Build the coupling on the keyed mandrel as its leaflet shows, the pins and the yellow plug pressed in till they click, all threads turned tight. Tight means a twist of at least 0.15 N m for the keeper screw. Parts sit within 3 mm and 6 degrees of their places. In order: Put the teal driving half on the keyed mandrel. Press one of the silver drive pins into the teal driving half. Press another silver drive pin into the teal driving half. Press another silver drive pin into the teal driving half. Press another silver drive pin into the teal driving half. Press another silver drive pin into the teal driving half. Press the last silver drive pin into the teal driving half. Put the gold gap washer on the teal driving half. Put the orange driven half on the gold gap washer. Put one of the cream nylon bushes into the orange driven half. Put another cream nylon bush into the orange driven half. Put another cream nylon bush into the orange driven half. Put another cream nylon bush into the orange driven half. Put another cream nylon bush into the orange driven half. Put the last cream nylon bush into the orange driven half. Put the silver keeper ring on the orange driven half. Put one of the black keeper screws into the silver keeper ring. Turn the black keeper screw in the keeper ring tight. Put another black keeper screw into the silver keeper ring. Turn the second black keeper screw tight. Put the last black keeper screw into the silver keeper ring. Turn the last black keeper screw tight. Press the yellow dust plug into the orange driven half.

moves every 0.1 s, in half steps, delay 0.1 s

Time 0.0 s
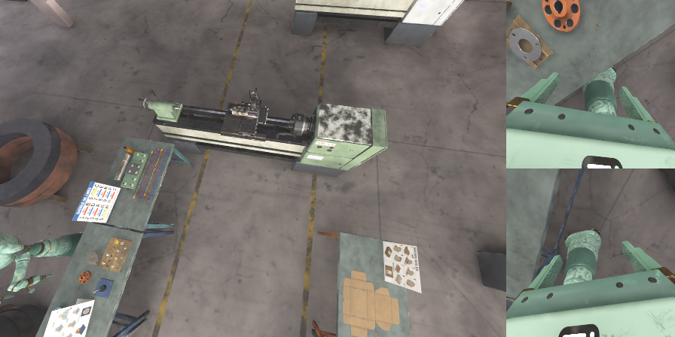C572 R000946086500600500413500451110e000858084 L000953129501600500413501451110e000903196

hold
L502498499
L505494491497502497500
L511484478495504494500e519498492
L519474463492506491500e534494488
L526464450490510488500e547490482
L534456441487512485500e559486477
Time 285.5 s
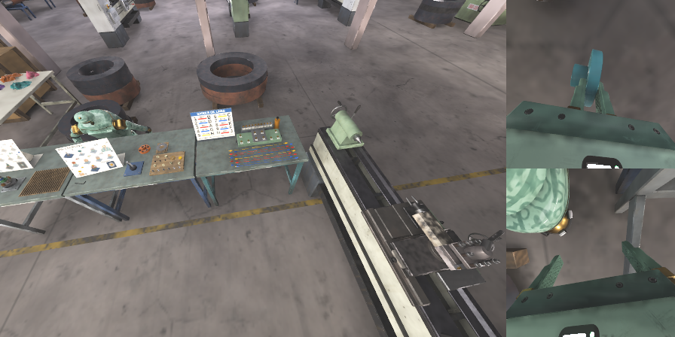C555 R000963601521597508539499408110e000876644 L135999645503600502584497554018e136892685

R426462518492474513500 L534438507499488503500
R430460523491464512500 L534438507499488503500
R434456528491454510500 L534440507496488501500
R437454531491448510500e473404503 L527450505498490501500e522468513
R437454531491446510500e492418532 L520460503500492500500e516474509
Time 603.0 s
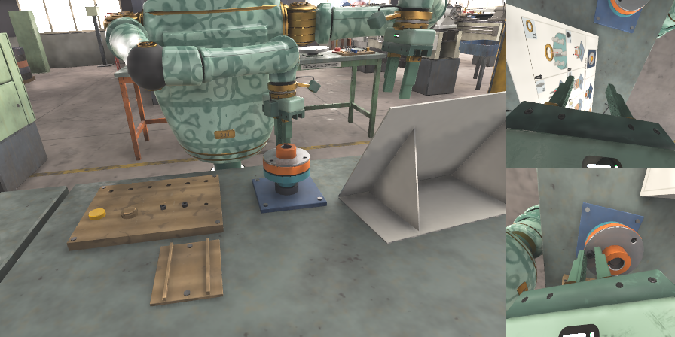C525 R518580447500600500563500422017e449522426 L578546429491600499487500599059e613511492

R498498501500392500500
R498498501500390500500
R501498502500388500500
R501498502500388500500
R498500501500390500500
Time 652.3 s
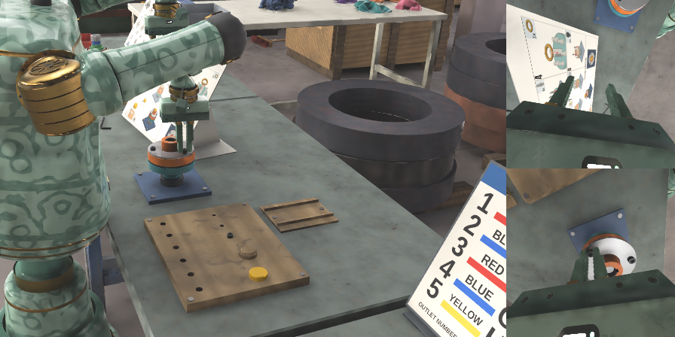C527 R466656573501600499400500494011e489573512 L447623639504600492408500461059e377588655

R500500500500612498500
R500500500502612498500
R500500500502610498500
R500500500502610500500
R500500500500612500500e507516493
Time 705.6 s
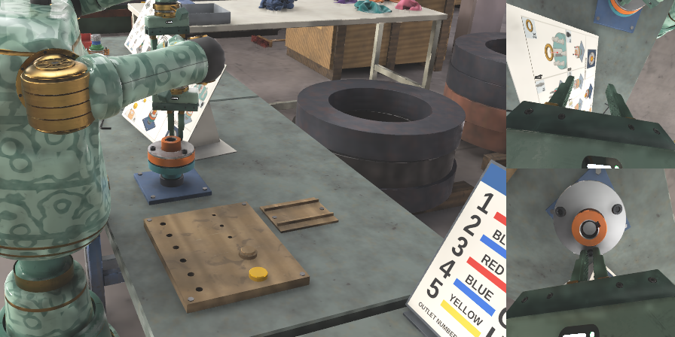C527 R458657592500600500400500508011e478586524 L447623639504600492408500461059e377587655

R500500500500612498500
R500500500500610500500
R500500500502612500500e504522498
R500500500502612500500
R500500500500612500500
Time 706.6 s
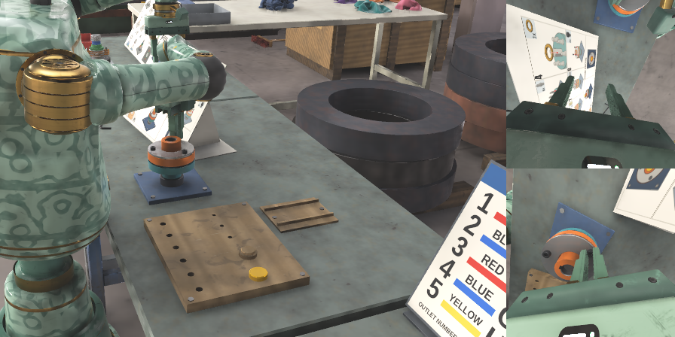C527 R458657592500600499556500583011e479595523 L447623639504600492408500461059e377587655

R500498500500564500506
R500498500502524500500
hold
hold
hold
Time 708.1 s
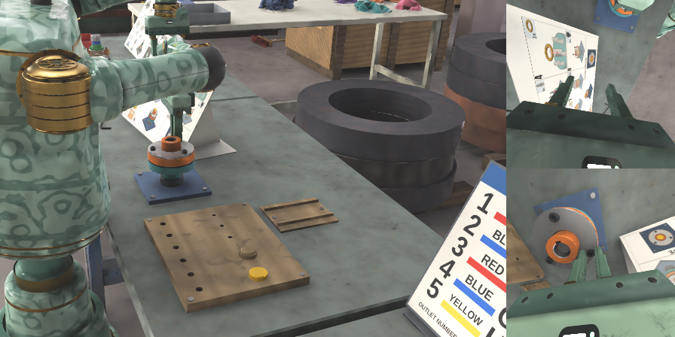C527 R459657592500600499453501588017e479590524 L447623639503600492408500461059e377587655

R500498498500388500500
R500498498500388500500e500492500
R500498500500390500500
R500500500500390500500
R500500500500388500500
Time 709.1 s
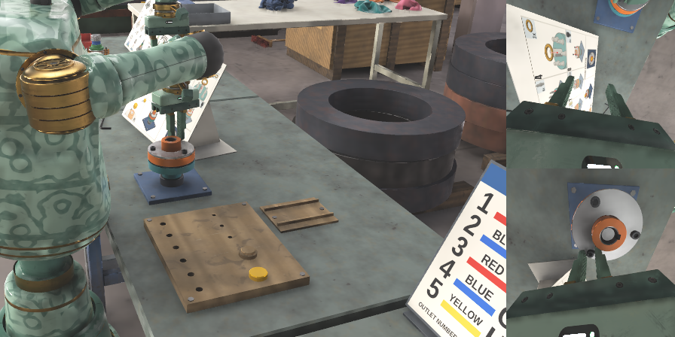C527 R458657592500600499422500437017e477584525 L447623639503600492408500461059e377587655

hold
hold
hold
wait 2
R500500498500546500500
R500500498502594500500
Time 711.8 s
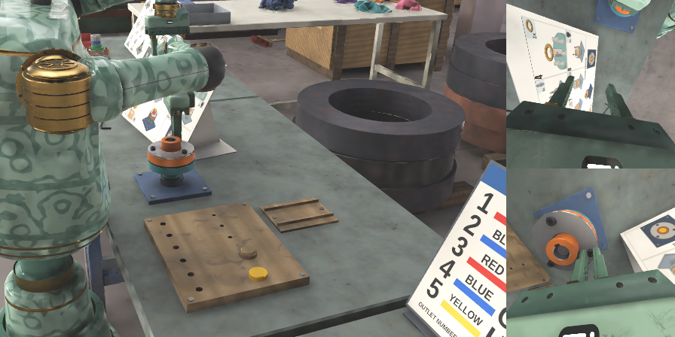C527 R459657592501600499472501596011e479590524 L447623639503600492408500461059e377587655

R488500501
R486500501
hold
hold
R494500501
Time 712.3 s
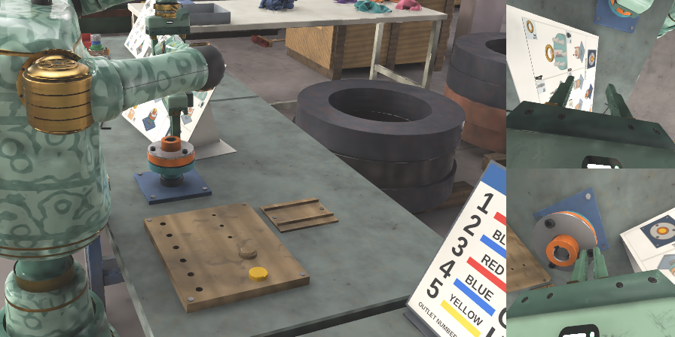C527 R458657592502600499472501596011e478590525 L447623639503600492408500461059e377587655

R498500500
R500500500
hold
hold
R500500500500500500510
R500500500500500500506
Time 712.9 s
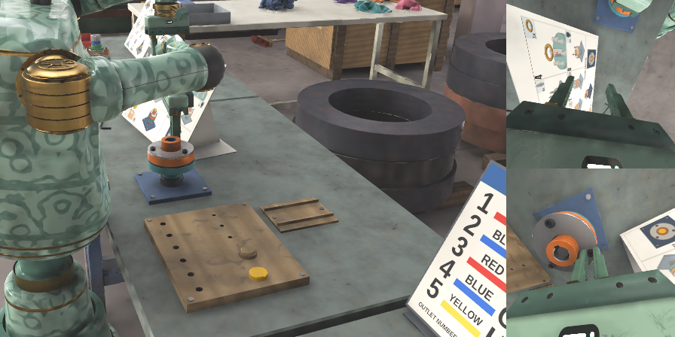C527 R458657592501600499472501596011e478590524 L447623639503600492408500461059e377587655

hold
hold
R500496498
R498482498
R498466498
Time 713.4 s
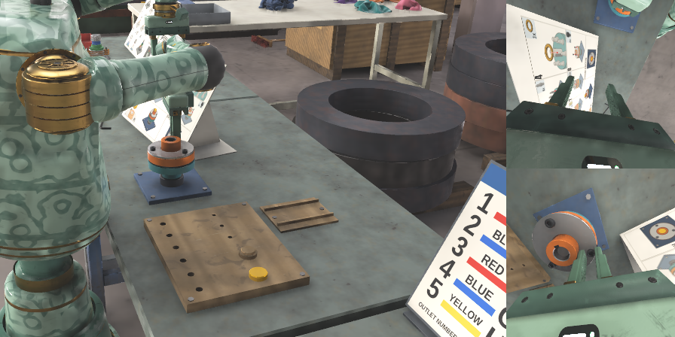C527 R458657592501600499472501596017e478590524 L447623639503600492408500461059e377587655

R500462500
R502466498
R507480485
R513492467500500500531
R526498441500498500500
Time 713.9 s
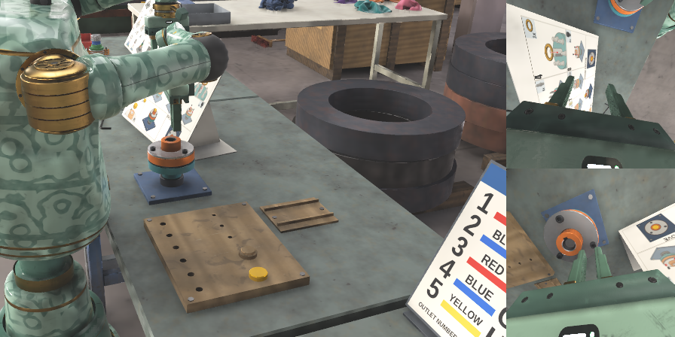C527 R459649590501600499472501596017e480585523 L447623639504600492408500461059e377587655

R538500418
R544502405500498502500e566502415
R546504399500496502500e561504407
R544510399498496500500e553504406
R544516399
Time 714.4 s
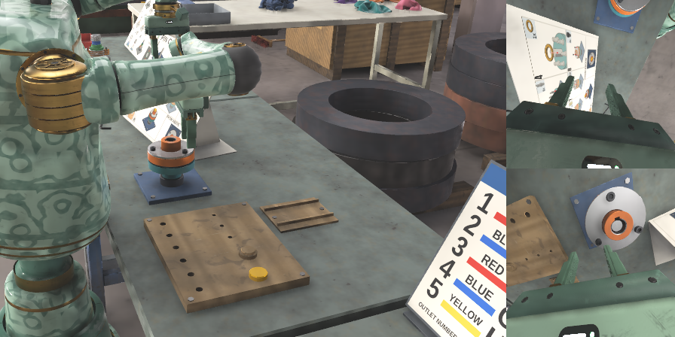C527 R471650564501600500469500595048e498584499 L447623639504600492408500461059e377587655

R546522399498498500500
R546524399498496500500
R544528399498496500500
R544528399498496500500
R546526401
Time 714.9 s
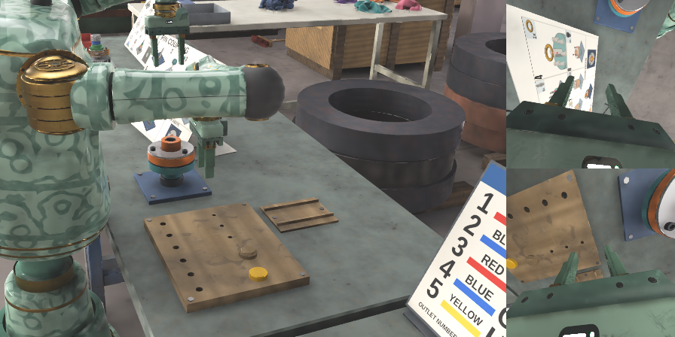C527 R481656540500600500467500594048e505586477 L447623639504600492408500461059e377588655

R546526399498498500500
R544528399498496500500
R544526401
R544526401500498500500
R544526401500496500500
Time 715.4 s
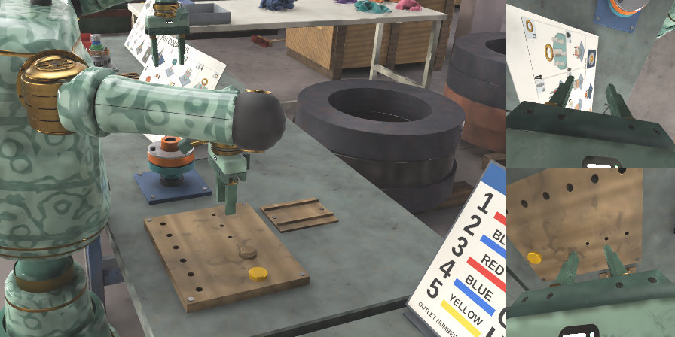C527 R494663513500600500465500594048e504587448 L447623639504600492408500461059e377588655

R544526401
R544524403498498500500
R542526405498498500500e458500424
R539526411500498500500e459498436
R529520433500498500500
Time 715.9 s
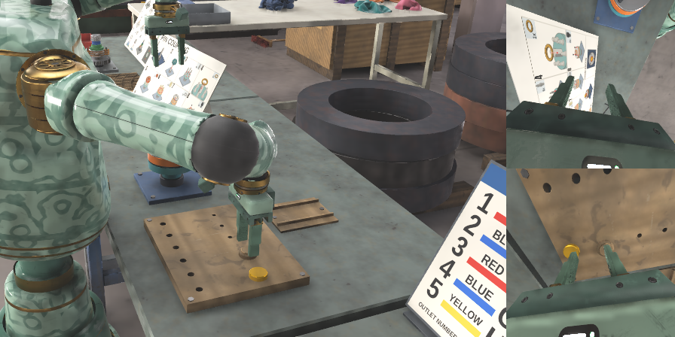C527 R505671487499600500462500593048e494588423 L447623639504600492408500461059e377587655

R520514456
R510508479
hold
hold
hold
hold
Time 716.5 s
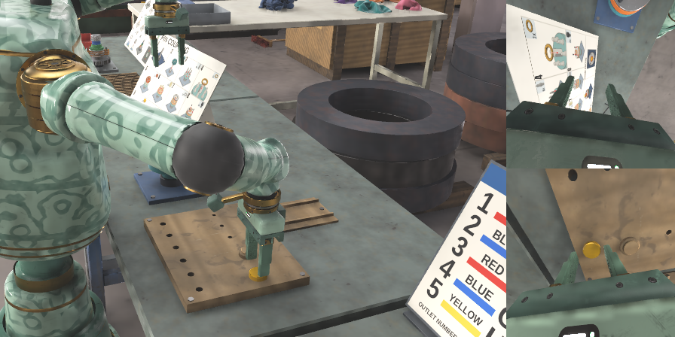C527 R509674479499600500461500592048e489589416 L447623639503600492408500461059e377587655

R502512504500498498500
R505526506
R502528504
R502520500
hold
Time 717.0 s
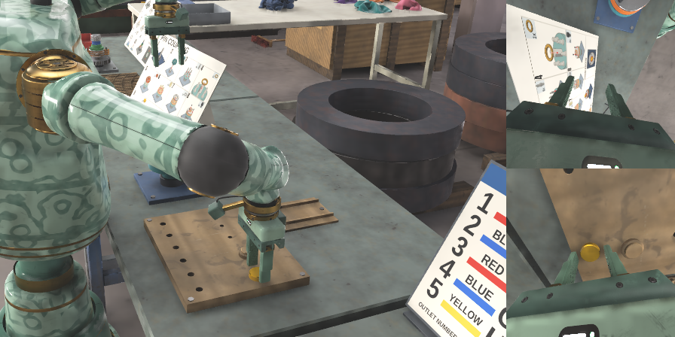C527 R510678480500600500461500592048e490591418 L447623639503600492408500461059e377587655

R500502500
hold
R500500500500498500460
R500498500500500500460
R498498500500500500460
R498498500500500500490
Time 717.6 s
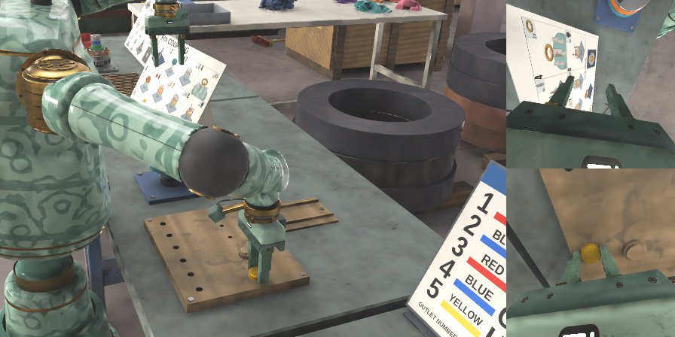C527 R510679480500600500460500592034e490591419 L447623639503600492408500461059e377587655

R498494500500500500490
R500484500500500500490
R497472506
R490464515
R479464534
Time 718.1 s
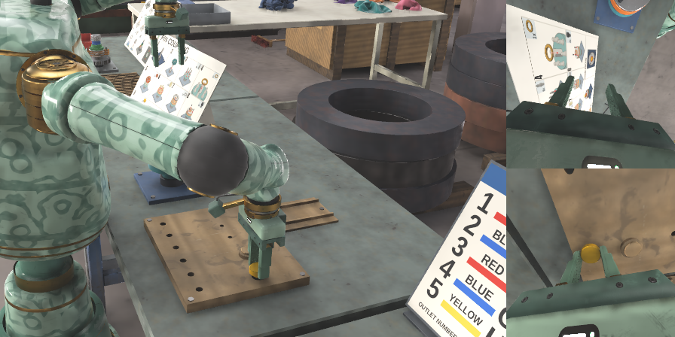C527 R510676480500600500460500592034e490590418 L447623639503600492408500461059e377587655

R468468560
R460472577
R455472587e539492566
R451472590e540488578
R451474590
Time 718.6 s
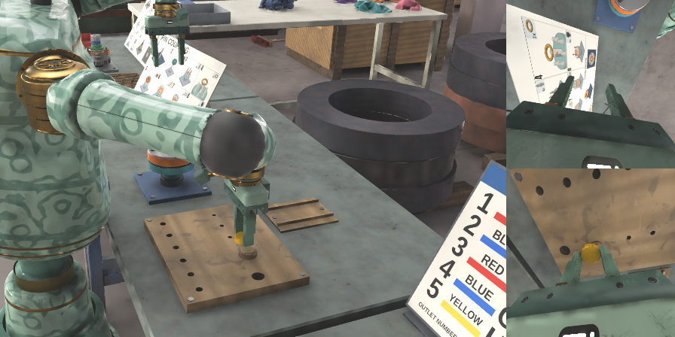C527 R501667496500600499460501592034e497588429 L447623639503600492408500461059e377587655

R451474590
R451472592502500500500
R451472590
R451472590
R453472589
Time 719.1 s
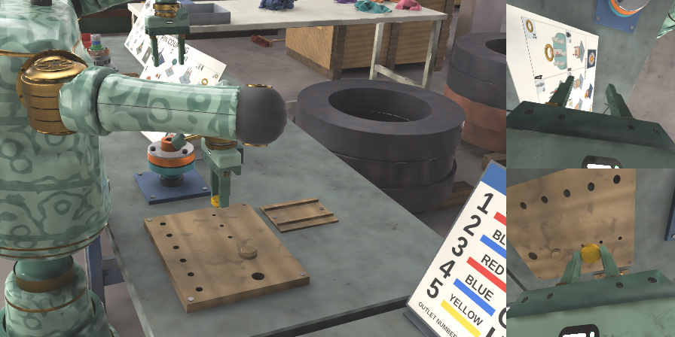C527 R488660521501600500460501592034e505586454 L447623639503600492408500461059e377588655

R453472589
R451472590
R451472590
R451472590
R451472590
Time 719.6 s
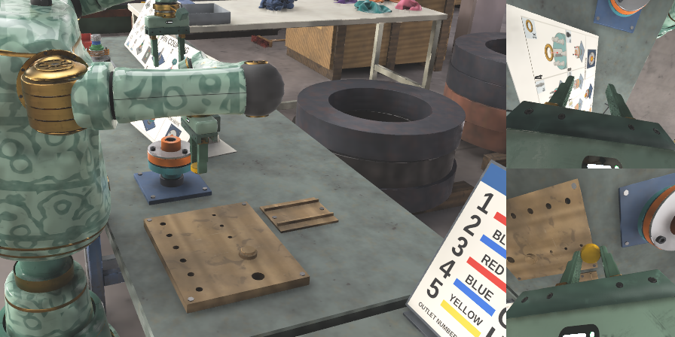C527 R475653545501600499460501592034e504585481 L447623639503600492408500461059e377588655

R453474589
R453480589
R453486587
R454496583
R463502568
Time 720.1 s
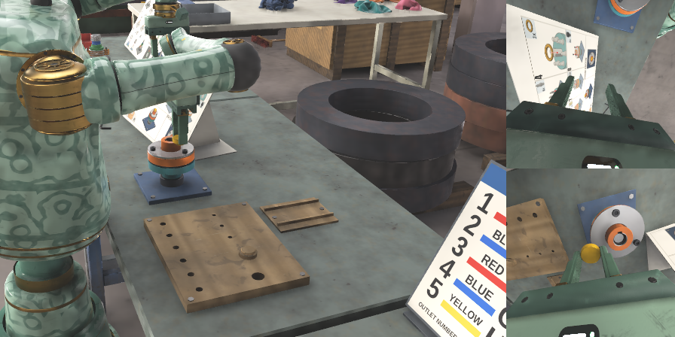C527 R461647572501600499460501592034e491583511 L447623639503600492408500461059e377588655

R476508545
R488508523
hold
hold
hold
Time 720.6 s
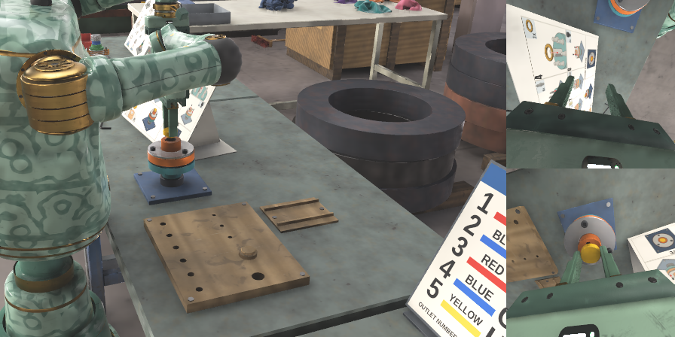C527 R456648581501600500460500592034e486584516 L447623639503600492408500461059e377588655

hold
R500502498
R502506498
R502510496500502502500
R500512498
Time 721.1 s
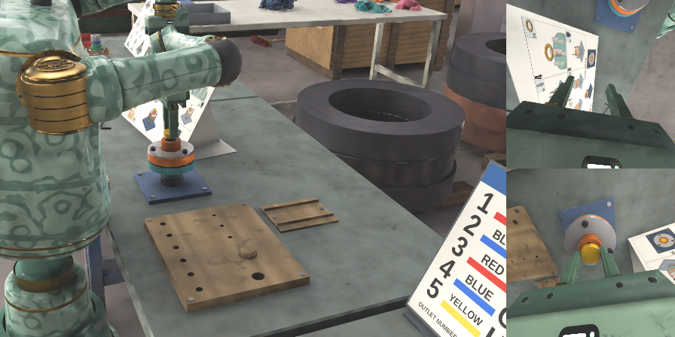C527 R456650580500600500461500592034e487585516 L447623639503600492408500461059e377588655

R500510498
R500512498
R500514498
R500518498
R500512500
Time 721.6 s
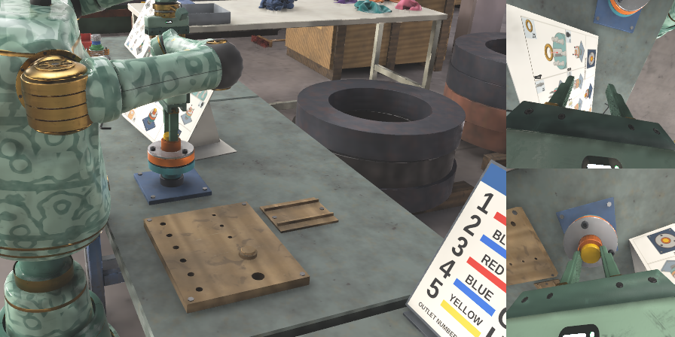C527 R456651580500600501461499592034e487586516 L447623639504600492408500461059e377588655

R500506500
R500496498
hold
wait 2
R500498498
hold
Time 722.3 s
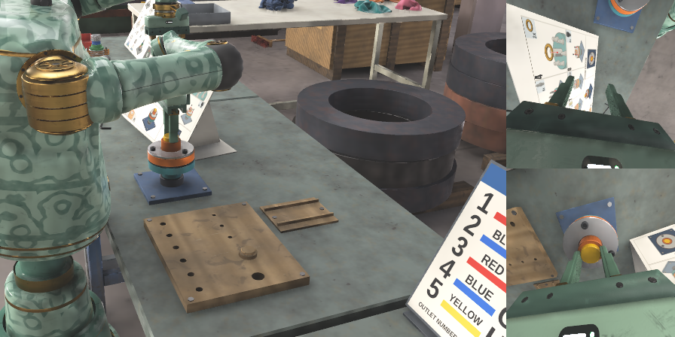C527 R456652580500600500461500592034e487586516 L447623639503600492408500461059e377588655

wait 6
R500500498500500500516
hold
hold
hold
R500494500
R500480500
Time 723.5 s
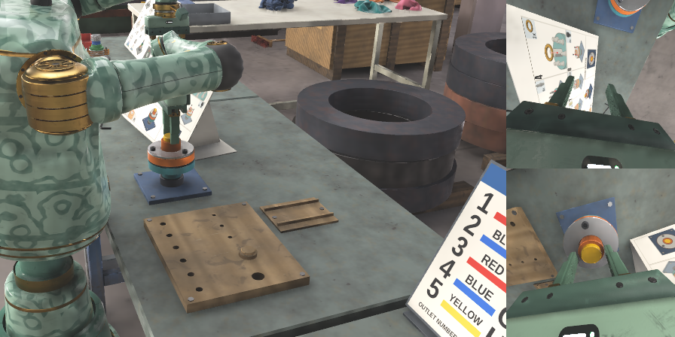C527 R457652580500600500461500592050e487586516 L447623639503600492408500461059e377588655

R501468494
R508460479
R514456462
R524456443
R531456428
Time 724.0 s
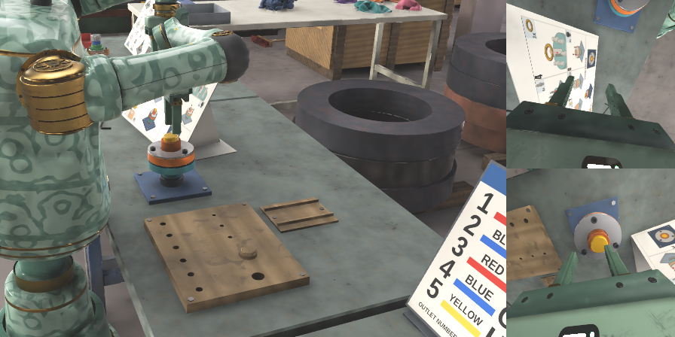C527 R459642575500600501461499592050e490581512 L447623639504600492408500461059e377588655

R534456420498498500500
R534458420
R532460422498500500500
R529466429
R523476447
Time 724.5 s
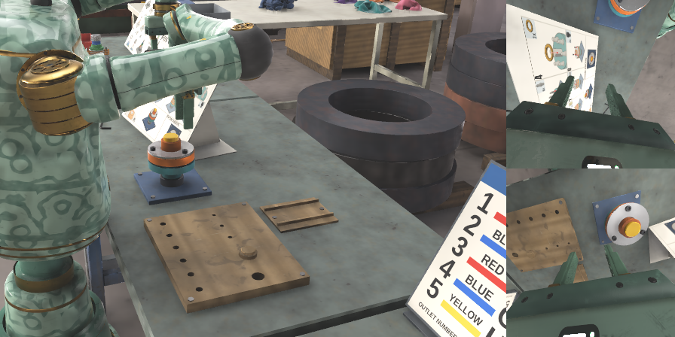C527 R468631554500600501461499592050e500573492 L447623639504600492408500461059e377588655

R513488467
R504496483
hold
hold
R500498500
hold
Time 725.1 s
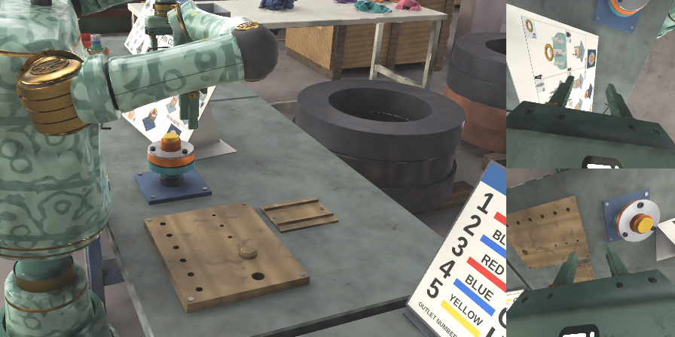C527 R470629548500600500461500592050e502571483 L447623639503600492408500461059e377588655

hold
hold
hold
hold
hold
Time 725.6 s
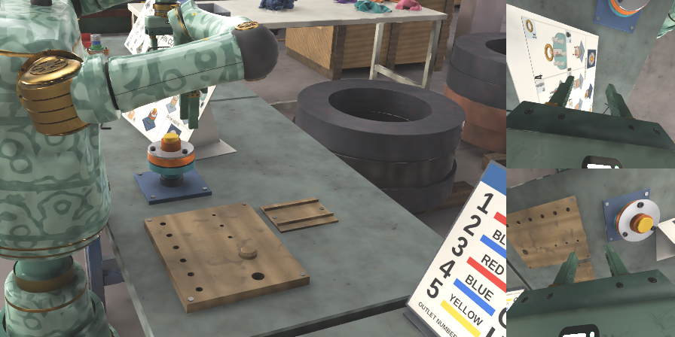C527 R470629548500600500461500592050e502571483 L447623639503600492408500461059e377588655

hold
hold
hold
hold
hold
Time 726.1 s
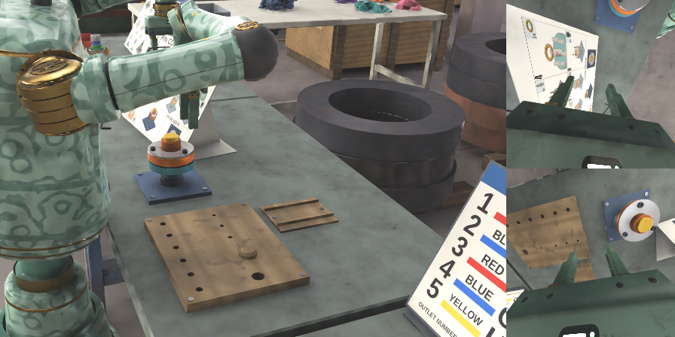C527 R470629548500600500461500592050e502571483 L447623639503600492408500461059e377588655

done
